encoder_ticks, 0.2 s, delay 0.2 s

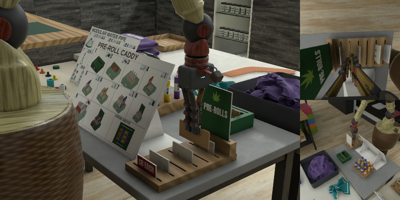R joints 8 18 33 103 1 25 -111, 517 -65 110, 0 0 -100, -97 -23 0, 3. Torso joints 330. Base. Camera -61 -1024 598, 39 85 -35, 91 -42 0
2137,2252,2420,3225,2056,2337,780,3,330,0,0,2048

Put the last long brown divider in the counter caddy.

2138,2237,2409,3230,2055,2364,780,0,330,0,0,2048
